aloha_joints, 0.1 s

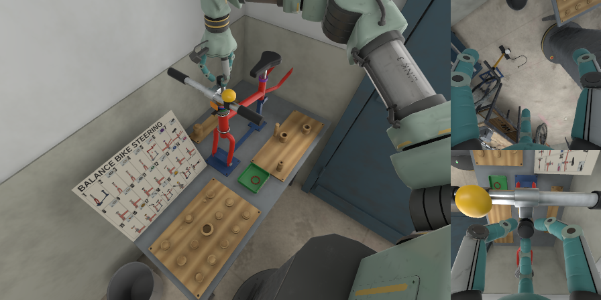R joints 115 42 -121 62 -101 106 -167, 589 -403 455, 0 0 -100, 84 -54 0, 31, tips 0 -23 147, 20 12 146, -20 12 146. L joints 135 58 -106 102 -114 138 -98, 409 349 594, 0 0 -100, 0 -100 0, 142, tips 0 82 147, 71 -41 147, -71 -41 147. Torso joints 480. Base. Camera 246 47 897, 34 -45 -82, -82 -57 -3
[2.364, 1.018, -1.851, 1.774, -1.998, 2.402, -1.708, 1.00, 0.000, 0.082, 0.147, 0.071, -0.041, 0.147, -0.071, -0.041, 0.147, 2.014, 0.735, -2.116, 1.077, -1.760, 1.846, -2.911, 0.21, 0.000, -0.023, 0.147, 0.020, 0.012, 0.146, -0.020, 0.012, 0.146, 0.480, 0.000, 0.000, 0.000]

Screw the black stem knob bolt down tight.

[2.365, 1.018, -1.851, 1.775, -1.998, 2.402, -1.708, 1.00, 0.000, 0.082, 0.147, 0.071, -0.041, 0.147, -0.071, -0.041, 0.147, 2.008, 0.740, -2.113, 1.086, -1.761, 1.837, -2.902, 0.22, 0.000, -0.023, 0.147, 0.020, 0.012, 0.146, -0.020, 0.012, 0.146, 0.480, 0.000, 0.000, 0.000]
